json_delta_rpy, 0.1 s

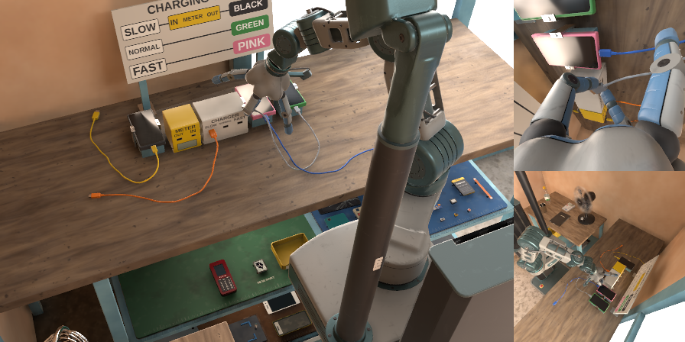R 586 96 102, 30 26 -92, -66 76 0, 12, tips 0 -15 157, 112 0 148, 0 17 157, -112 0 147. Base. Camera -489 534 1123, 62 -26 -74, -38 -92 0

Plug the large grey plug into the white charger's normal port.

{"arm": {"position": {"x": -7.2, "y": 2.6, "z": -0.9}, "rotation": {"roll": -0.1, "pitch": 0.1, "yaw": -4.8}, "grip": 0.00}}
